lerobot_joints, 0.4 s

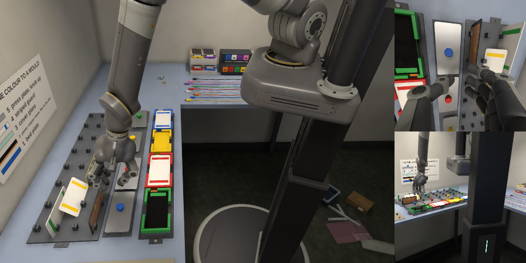R joints -48 57 -12 109 57 8 -40, 493 323 95, 19 9 -98, 90 38 21, 25, tips 0 -25 176, 30 23 178, 0 23 178, -30 23 178. Torso joints 990. Base. Camera 82 784 712, 24 -77 -59, -95 -32 4
{"j1.pos": -48.3, "j2.pos": 56.7, "j3.pos": -11.7, "j4.pos": 108.7, "j5.pos": 57.2, "j6.pos": 8.4, "j7.pos": -40.5, "grip.pos": 16, "thumb_x.pos": 0.0, "thumb_y.pos": -24.9, "thumb_z.pos": 175.9, "index_x.pos": 30.3, "index_y.pos": 22.9, "index_z.pos": 177.9, "middle_x.pos": 0.0, "middle_y.pos": 23.4, "middle_z.pos": 178.5, "ring_x.pos": -30.3, "ring_y.pos": 22.9, "ring_z.pos": 178.3, "t1.pos": 989.6, "forward.pos": 0.0, "left.pos": 0.0, "turn_left.pos": 0.0}

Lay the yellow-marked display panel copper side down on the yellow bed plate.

{"j1.pos": -62.0, "j2.pos": 63.1, "j3.pos": -23.8, "j4.pos": 96.6, "j5.pos": 46.1, "j6.pos": 23.5, "j7.pos": -25.2, "grip.pos": 17, "thumb_x.pos": 0.0, "thumb_y.pos": -24.9, "thumb_z.pos": 176.0, "index_x.pos": 30.3, "index_y.pos": 23.0, "index_z.pos": 177.8, "middle_x.pos": 0.0, "middle_y.pos": 24.3, "middle_z.pos": 178.3, "ring_x.pos": -30.3, "ring_y.pos": 23.0, "ring_z.pos": 178.2, "t1.pos": 989.7, "forward.pos": 0.1, "left.pos": 0.0, "turn_left.pos": 0.0}
